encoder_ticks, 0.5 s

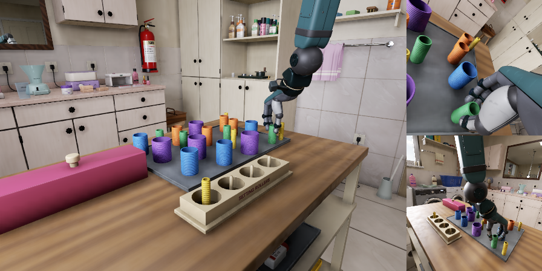R joints 27 64 103 -24 0, 555 -239 59, 0 0 -100, 89 -46 0, 21, tips 15 27 124, 24 62 125, 6 64 126. Torso joints 808. Camera 138 417 274, 72 -62 -30, -66 -75 -2
2359,2778,3222,1771,2049,21,15,27,124,24,62,125,6,64,126,808

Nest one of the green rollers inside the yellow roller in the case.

2359,2737,3249,1786,2049,4,15,33,123,24,61,125,6,60,125,808
